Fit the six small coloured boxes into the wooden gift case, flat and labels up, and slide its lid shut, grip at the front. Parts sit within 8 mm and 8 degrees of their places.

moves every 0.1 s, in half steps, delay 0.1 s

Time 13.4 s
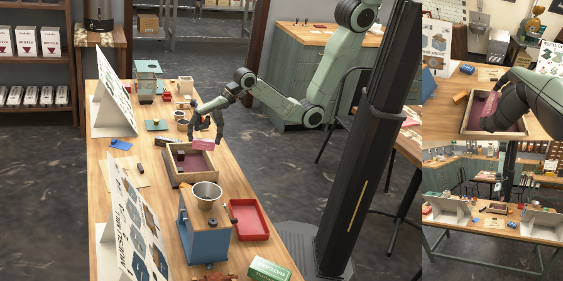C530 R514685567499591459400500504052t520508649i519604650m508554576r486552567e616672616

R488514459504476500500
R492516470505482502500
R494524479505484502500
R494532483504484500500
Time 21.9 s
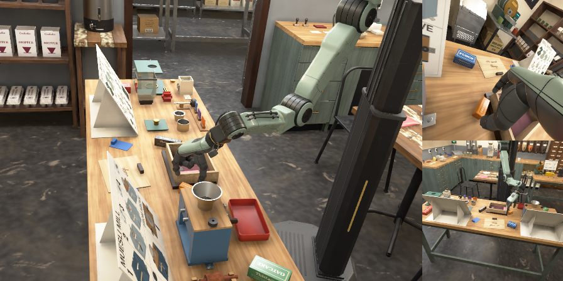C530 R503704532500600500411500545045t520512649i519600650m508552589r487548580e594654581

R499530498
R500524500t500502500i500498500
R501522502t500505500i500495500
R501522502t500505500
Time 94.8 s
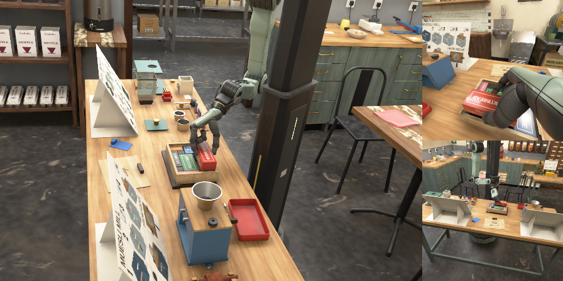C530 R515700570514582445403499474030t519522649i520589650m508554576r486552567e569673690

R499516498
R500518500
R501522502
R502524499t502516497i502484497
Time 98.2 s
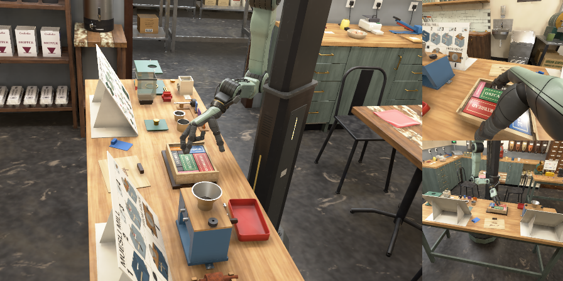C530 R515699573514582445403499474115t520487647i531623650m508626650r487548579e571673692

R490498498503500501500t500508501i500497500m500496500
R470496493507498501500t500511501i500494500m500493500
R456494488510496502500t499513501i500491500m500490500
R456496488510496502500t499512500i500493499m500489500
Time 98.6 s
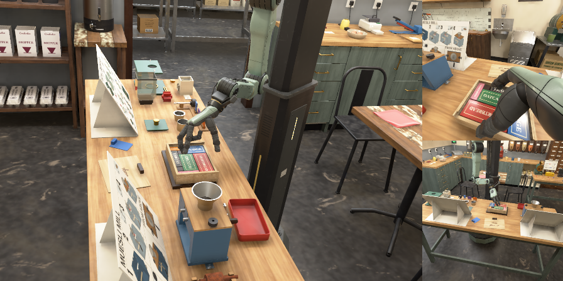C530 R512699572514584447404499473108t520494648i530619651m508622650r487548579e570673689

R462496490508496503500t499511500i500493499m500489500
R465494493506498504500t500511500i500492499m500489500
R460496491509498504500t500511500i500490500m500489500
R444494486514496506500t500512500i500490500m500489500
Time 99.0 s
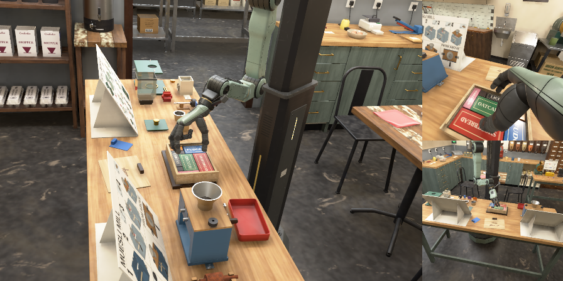C530 R502698570514587454404499471078t519509649i530607650m508607650r487548579e567674680

R426492481519494506500t500510500i500489500m500489500
R411492478523494506500t500510500i500489500m500489500
R405494476527494509500t500508500i500489500m500489500
R405494476528494511500t500508500i500489500m500489500
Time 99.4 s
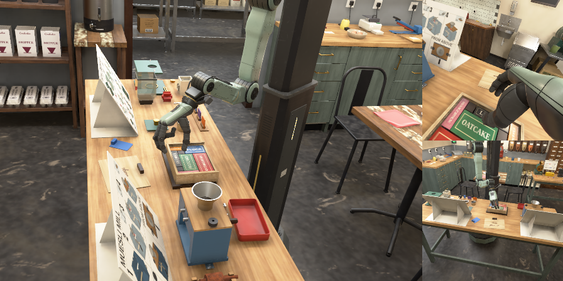C530 R485697566512594468406500466052t519522649i530593650m508593650r487548579e556675665

R408500477528494511500t500509500i500489500m500489500
R411508478529494512500t501500500i500499500m500499500
R423518480527496513500t501507498i500496499m500497499r500500498
R445528485523496511500t501500500i500498500m500498500r500500501
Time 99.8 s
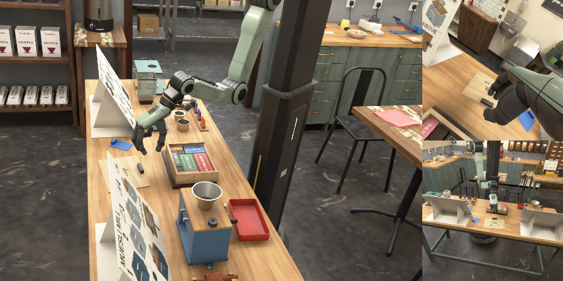C530 R467698562506599487408501462034t519530649i530583650m508583650r487548579e541670648

R469530491516498510500t500503500i500496500m500496500r500500501
R487528496508498507500t499498500i500501500m500501500
R497522499t500508499i500497499m500497499r500500498
R500512500501500502500t500499500i500499500m500499500r500501500
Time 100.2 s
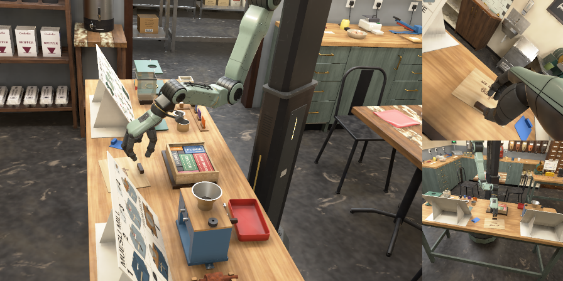C530 R458705561501600500409501460032t520531648i530582650m508582649r487548580e536667641

Rt500499500i500501500m500500501r500501500
Rt500506499i500497500m500497500r500500499
Rt500500501i500499500m500499500r500499500
R503506501t500505500i500498500m500497499r500500499
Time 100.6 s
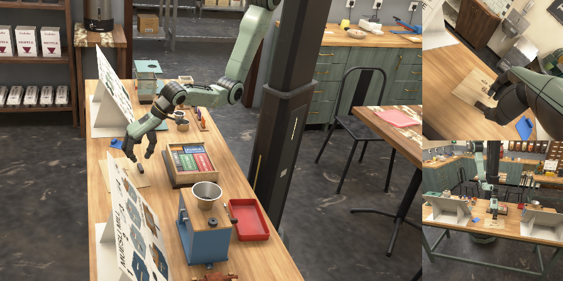C530 R458706561500600501408500460026t520535648i530580649m508579650r487549579e537667642

R501524502t500496501m500501500r500500501
R500536500t500498500
R500538500
R500534500t500503500i500499500m500498500
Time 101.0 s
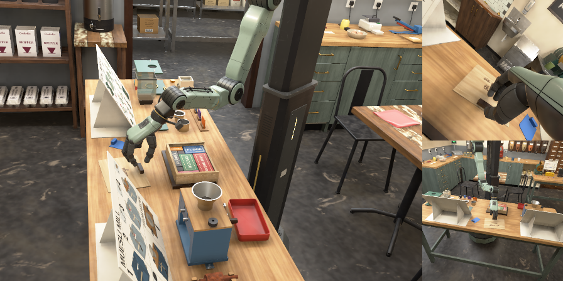C530 R458711561500600501408500460027t520533648i530579649m508579649r487548579e537667642

R501530502t500504500i500497500m500496500
R501520502t500504500
Rt500504500i500497500m500496500
Ri500497500m500496500
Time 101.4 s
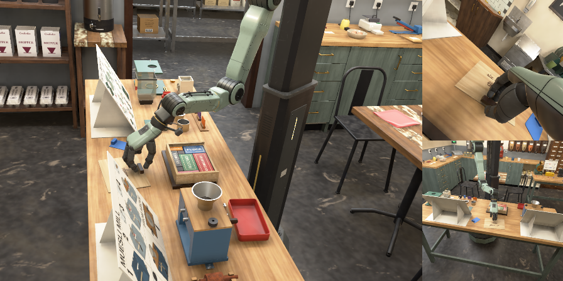C530 R458717561500600500408500460020t520537648i530576649m508576649r487548579e538668643

R500500500t500503500i500497500m500496500
Rt500503500i500497500m500496500
Rt500503500i500497500m500496500
Rt500504500i500497500m500501500
Rt500499500i500496500
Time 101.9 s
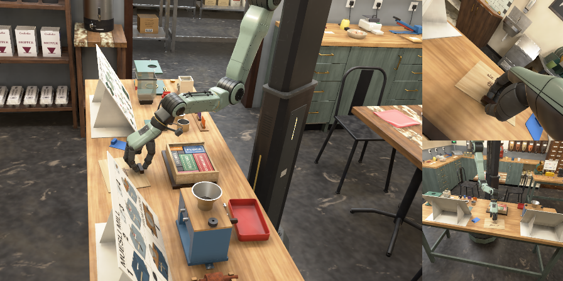C530 R458717561500600500408500460012t520540649i530572650m508571650r487548579e538668643

Ri500499500
R500490500t501510497i500496499m500494498r500500499
R500472500t502522493i499492497m500489496r500500496
R501458502t503530488i498488495m499486494
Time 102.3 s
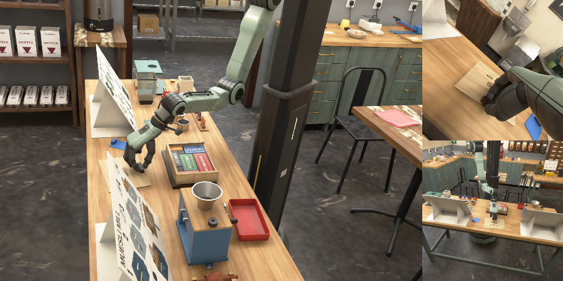C530 R458715561500600500408500460010t520541648i531571650m508571649r487549579e538668643

R504458504t503527489r500500496
R506464508i497486495m499486494r500500497
R509472513500502500500t502525490r500500497
R514474524r500501497
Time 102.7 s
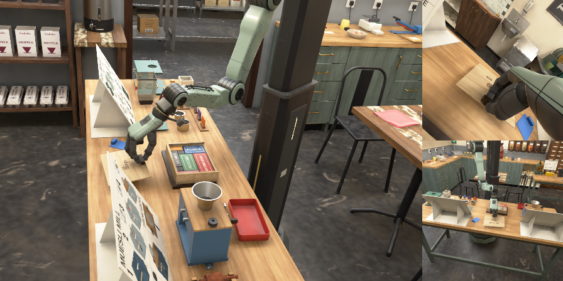C530 R459707562500600500408500460008t520544648i530572650m508571649r487549574e538668643

R522468538
R530466556r500501497
R543468572500502500500
R548470583r500501497
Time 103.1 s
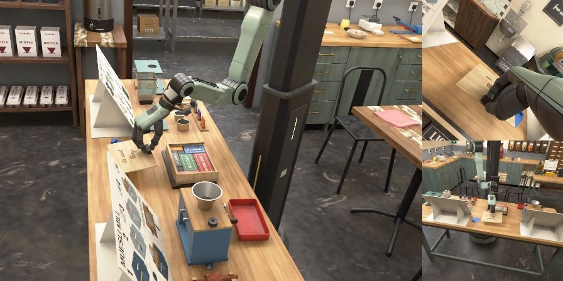C530 R464700572500600500408500461008t520544648i530571650m508571650r487550571e542670649

R548472588
R547476589502502499500
R545480589502504499500r500501499
R539484592502504499500
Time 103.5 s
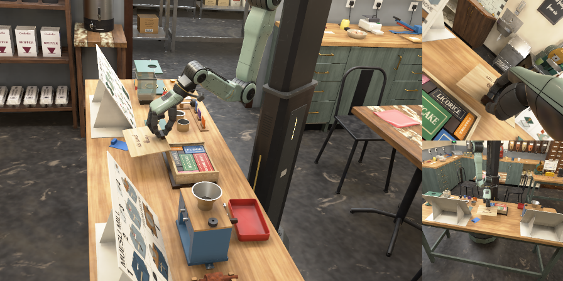C530 R475694591499600499407499463008t520544648i530571650m508571650r487551568e553674662

R532488596503506501500
R522492601503506501500
R511498602502504499500
R501504600501504497500
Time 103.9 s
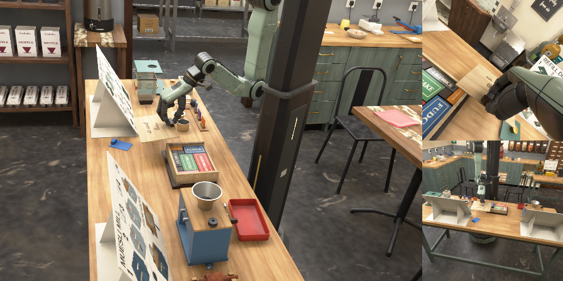C530 R481691613498600500406498466008t520544648i530571650m508571650r487551568e565675675

R495506592501504497500
R495504574502504499500
R496504554
R496502533
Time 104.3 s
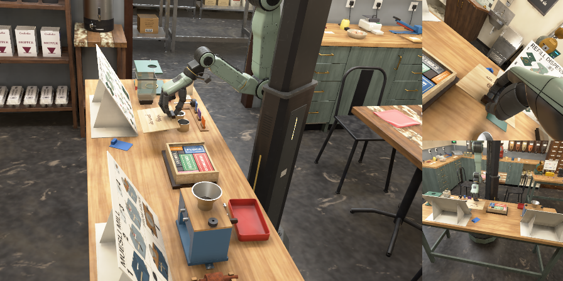C530 R480692631500600499405500468008t520544648i530571650m508571650r487551568e575674679

R499502516
hold
hold
hold
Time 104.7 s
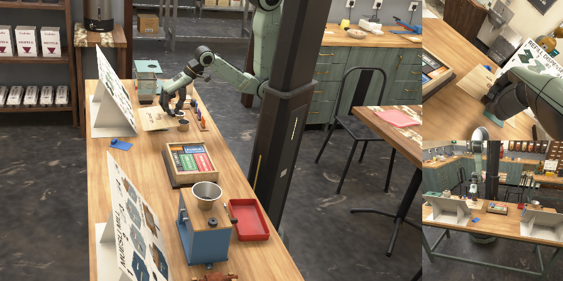C530 R480693634500600500405500469008t520544648i530571650m508571650r487551568e578673679

B499500500
Rt501524491m499485493 B495500500
B488500500
R501498497 B481500500
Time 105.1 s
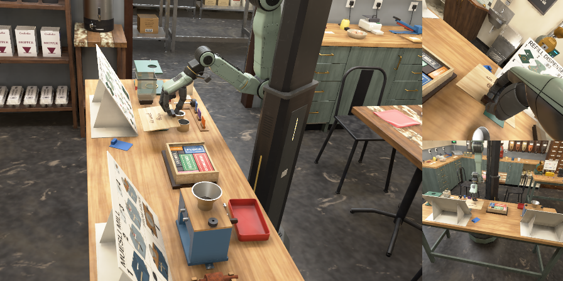C530 R480693633500600500405500469008t520544648i530571650m508570650r487551568e578673678

B475500500
B469500500
B464500500
B458500501
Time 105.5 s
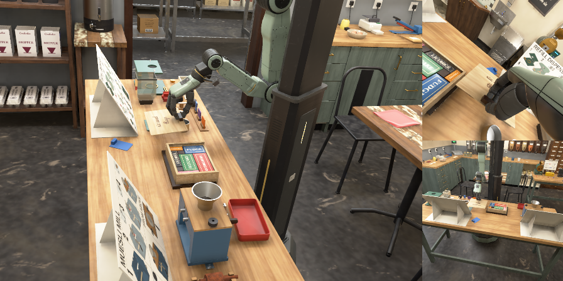C530 R488693626500600500405500469008t520543648i530571650m508570649r487551568e586673671

B453500501
B449500500
B446500500
B442500501
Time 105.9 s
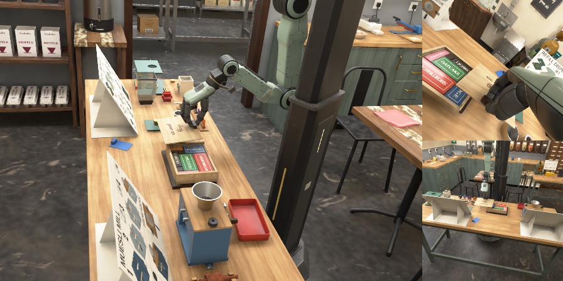C530 R506693611500600500405500469008t520543648i530571650m508570649r487551568e601673658

B439500501
B438500500
B437500500
B436500501
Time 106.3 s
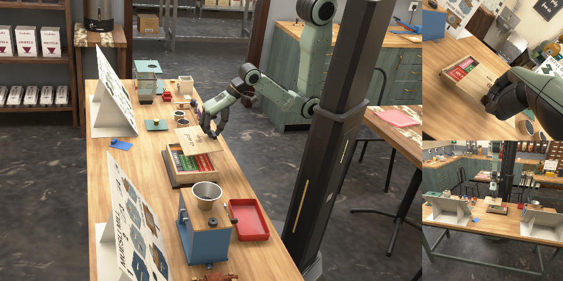C530 R526693593500600500405500468008t520543648i530571650m508570649r487551568e621673640

B436500501
B436500501
B438500500
B441500500
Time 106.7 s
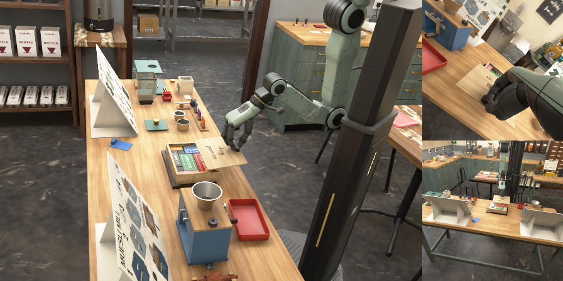C530 R547693574500600500405500468008t520543648i530571650m508570649r487551568e642673622

B444500500
B446500501
B451500501
B455500500
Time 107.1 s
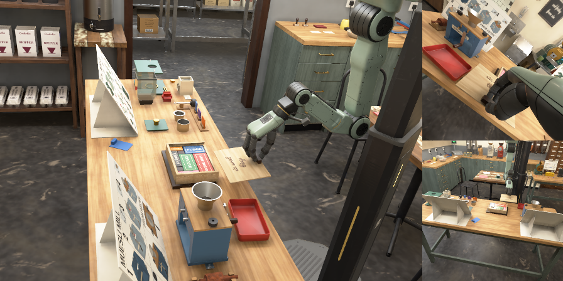C530 R565693558500600500405500468008t520543648i530571650m508570649r487551568e661673605

B460500500
B466500500
B472500500
B478500500
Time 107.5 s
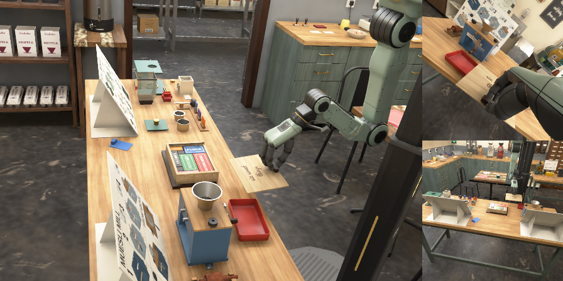C530 R578693547500600501405500468008t520543648i530571650m508570649r487551568e674673594

B484500501
B491500500
hold
hold
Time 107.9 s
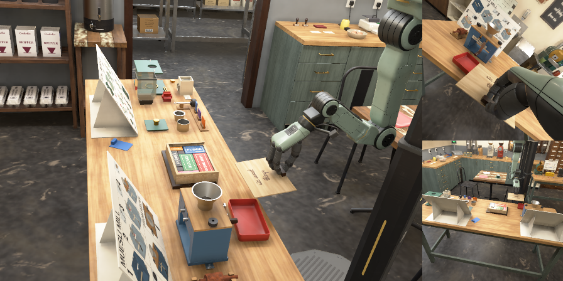C530 R583693543500600501405500468008t520543648i530571650m508570649r487551568e680673589

hold
hold
hold
R488498521
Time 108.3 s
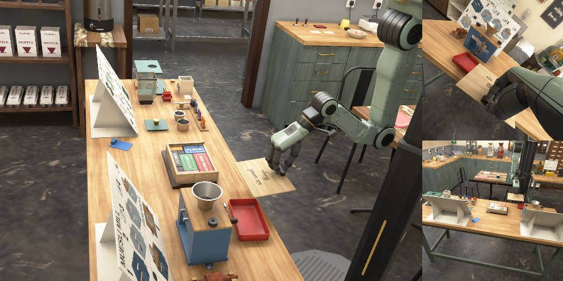C530 R582693543500600500405500468008t520543648i530571650m508570649r487551568e680673589

R472498547498502501500
R460498567
R455498576500502500500
R454498583
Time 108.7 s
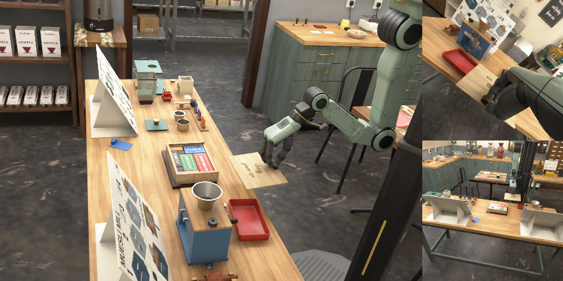C530 R576692554500600499405500469008t520543648i530571650m508570649r487551568e679674585

R452498587501504502500
R451502589
R452506591
R459510579503502501500
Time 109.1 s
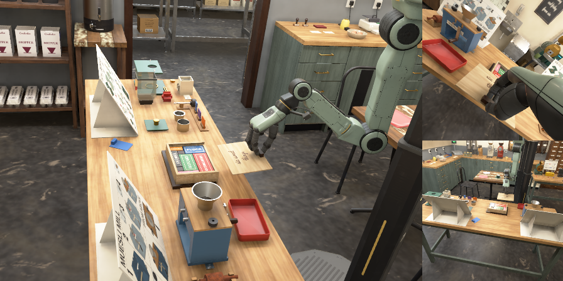C530 R565693573500600499404499471008t520543648i530571650m508570649r487551568e670675581

R468516561503504501500
R478520540t500524491
R487520524
R494522514
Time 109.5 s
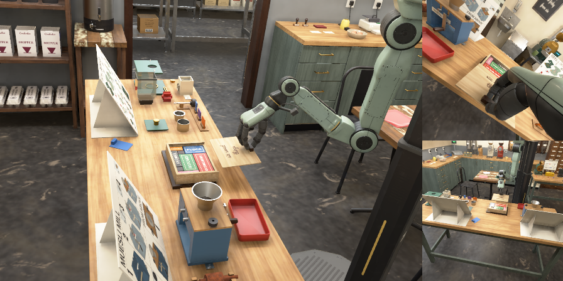C530 R559697585500600499404500472008t520543648i530571650m508570649r487551568e663675582

R496526509
R497520504
R500512500
hold
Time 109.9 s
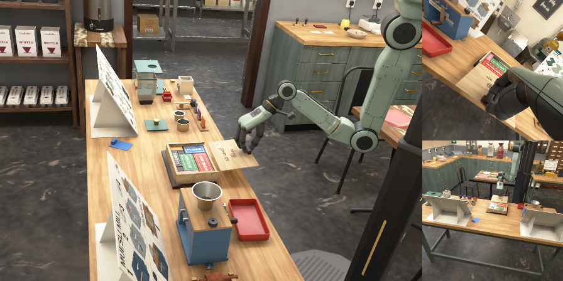C530 R558701587500600500404500472008t520543648i530570650m508570649r487551568e663675582

hold
R500500500
R496506502498498505500
R495512503497496508500
R491512500499498507500
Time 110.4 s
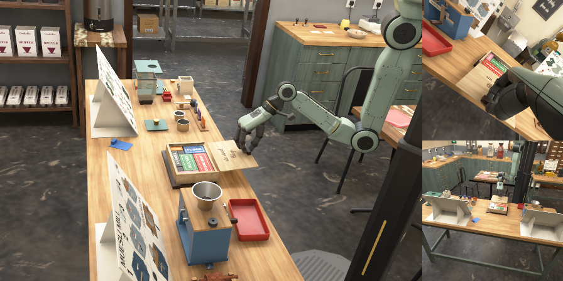C530 R557702587498600500404498472008t520543648i530570650m508570649r487551568e664675581

R487508497500498504500
R489508496
R489508496
R487504496
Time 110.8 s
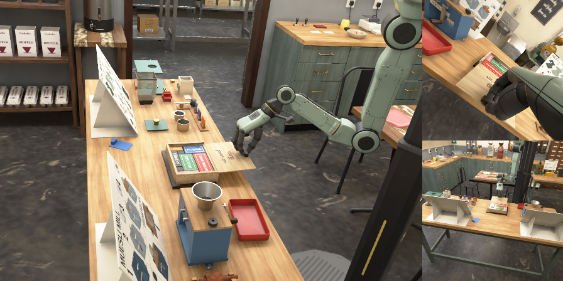C530 R555705587495600499405495470008t520542648i530570650m508569649r487551568e665675581

R482502496i499489495m499487493
R477500494
R470498493t501529489i500493496m499491494
R460498491t504534487i499494498m499494497
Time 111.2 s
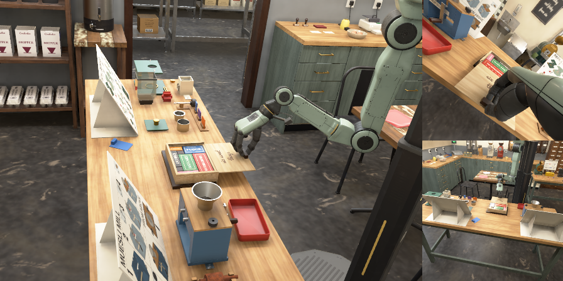C530 R554706586496600499405496470009t519537650i529565647m508564647r487551568e663675582

R452498488498500505500m500497499
R442498487t504541486
R434498484499500507500
R421496481t504551485
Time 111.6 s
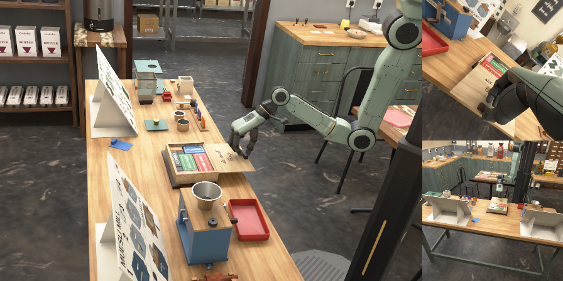C530 R550706585496600498405496470019t519520651i529559645m507558644r487551568e659675583

R412496477
R428506480t503538487i499494498m499493497
R445500485t503531489i498487495m499486493
R453496488t503530489
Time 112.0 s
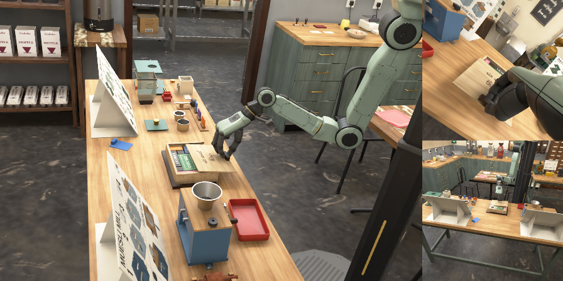C530 R534706581494600498405493470008t520540649i530567649m508567648r487551568e648674584

R452500488
R453502488
R463504489
R476506492
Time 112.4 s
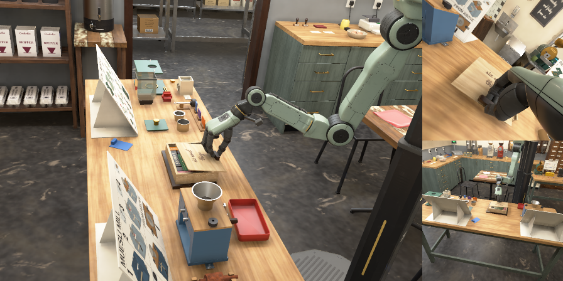C530 R525705579493600498405493470008t520538650i530565648m510565648r487551568e638672584

R481508494t502524492i499491496m498490495
Rt501508498i499497499m499496498
Rt500499500i499500500m500500499
Ri499500500
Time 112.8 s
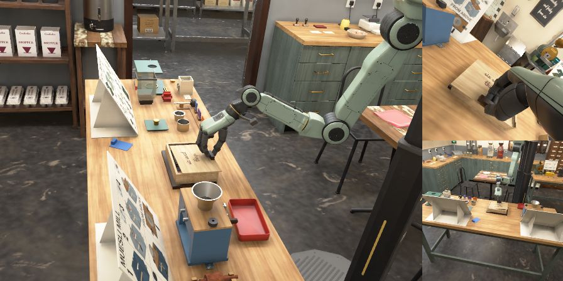C530 R520705577493600498405493470009t520538649i530566648m509566648r487551568e634670584

Rt500500499i500501500m500501500
Rt500501499i501502500m500501500
R500506500t501499499i501505500m500504500
Rt500496500i501511501m500509501r500499503
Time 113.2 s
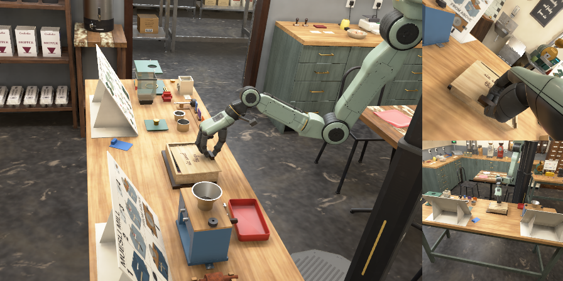C530 R520705577493600498405493470012t520535649i529566648m510567647r487551568e634671584

Rt500495500i501517502m500511502r500498507
Ri501519503m499509502r500497508
Rt500499499i501517502r500498508
Rt500501500i501513502r500499505
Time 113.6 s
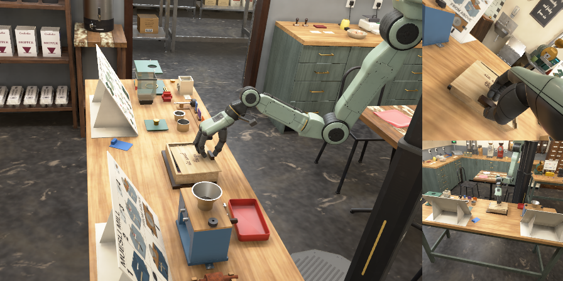C530 R520705577493600498405492470028t520531649i530578648m509577649r487549574e634671584

Rt500502500r500500503
Rr500500502
Ri501504502
Ri501502502
Ri500501501
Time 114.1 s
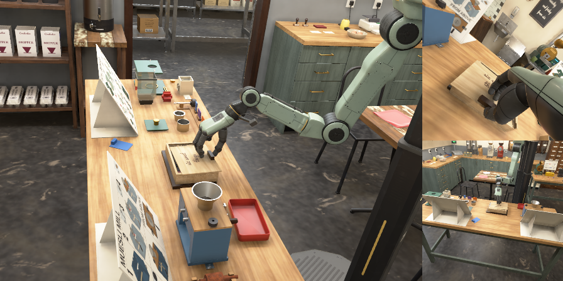C530 R520705577492600498405492470032t520532649i531587650m509579649r487548579e635671584

R502502499t500497499i500503500m500504500
R502480499t500494500i500507500m500507501
R503454501497500499500t500498500i500502500m500503501
R510438502487500497500t500497500i500500499m500504500
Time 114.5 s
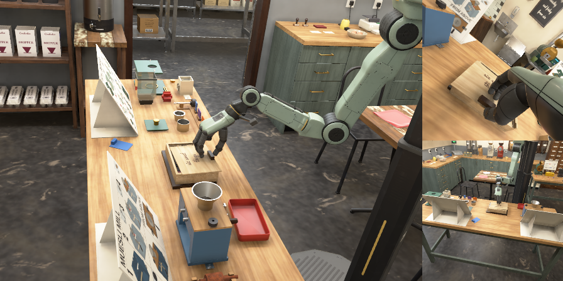C530 R520703577493600498405492470037t520530648i531589651m509582650r487548580e634671584

R521440503478498491500t500495500i500500499m500505500
R528454506470496488500t500491500i500504499m500509500
R530466507465496488500t500489500i500508500m500510500
R532472506462498488500t500488500i500510500m499511500
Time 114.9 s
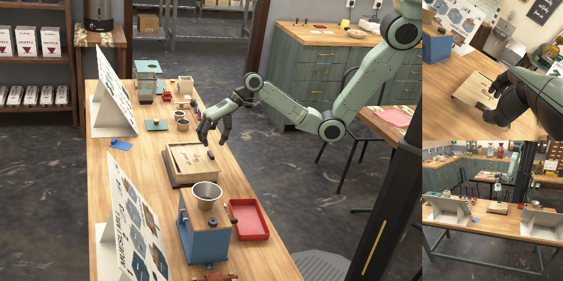C530 R524691577497599483405492470047t519524649i531591650m509589650r487548580e632670587

R531474504462498488500t500488500i500511500m499511500
R531474504462496488500t500488500i500511500m500511500
R532474506462496488500t500489500i500511500m500511500
R532476506462498488500t500489500i500511500m500511500
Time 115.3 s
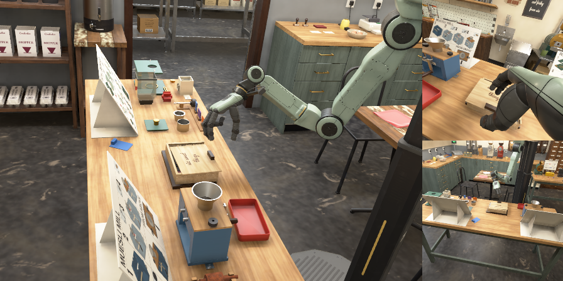C530 R531685576506590457405492470074t519510649i531604650m508602650r487548580e632669591

R533478504462498488500t500489500i500510500m500511500
R530478503465496488500t500488500i499507501m500511500
R528480502468496489500t500489499i500511499m500511499
R521484503476498492500t500492499m500509500
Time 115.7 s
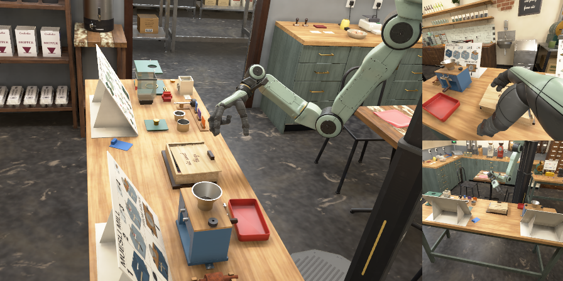C530 R539679576514574434405492470102t519495649i531617650m508616650r487548580e633669595

R514490502484498495500m500506500
hold
Rt500499500
hold
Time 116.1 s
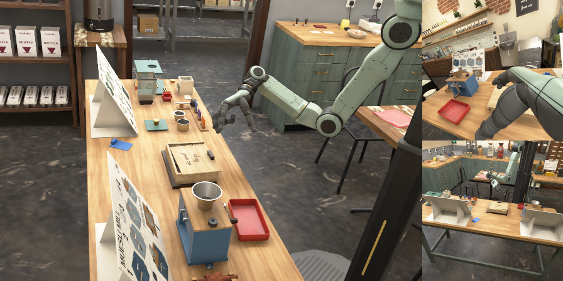C530 R542676576518564425405492470115t519488648i531625649m508625650r487548580e634669596

R500500500
R498500501t500502501i500496501m500499500
R491502500507500501500t500505501i500492501m500495500
R483504497517502503500t500508501i500490501m500492500
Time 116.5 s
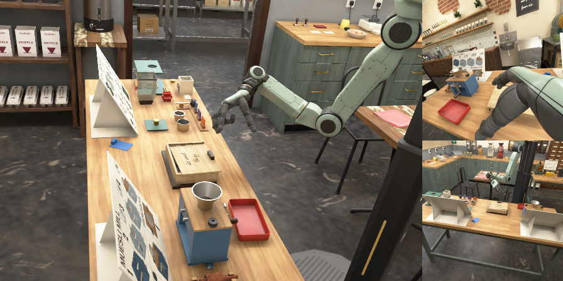C530 R542676576518564425405492470115t519487647i531625649m508625650r487548580e634669596

R472506494528502506500t500509501i500490500m500489500
R465510493533502508500t500510500i500490500m500489500
R463512494535502507500t500511500i500490500m500489500
R464512496536502509500t500510500i500490500m500489500
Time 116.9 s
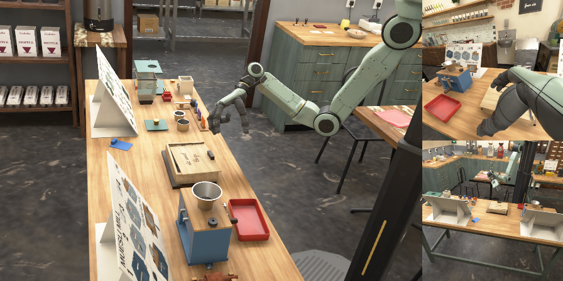C530 R536678576515577438405494470095t519498649i531611650m508614650r487548580e630668595

R466512495536502509500t500510500i500490500m500489500
R470514493536500509500t500510500i500490500m500489500
R472514494533500508500t500510500i500489500m500489500
R477516494528502506500t500509500i500489500m500489500
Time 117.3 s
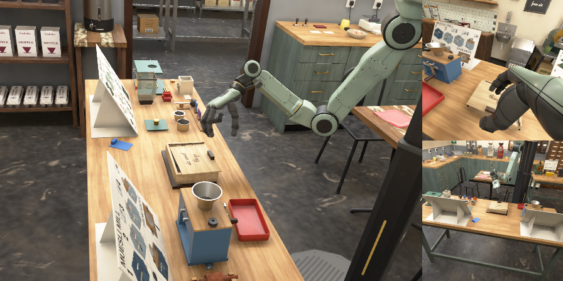C530 R529682576509592461405496469069t519511649i531598650m508600650r487548580e626667592

R479522495528502506500t500509500i500489500m500489500
R482526496529500508500t500509500i500489500m500489500
R488528495529500508500t500510500i500493500m500494500
R493530495523500506500t500510500i500495500m500494500
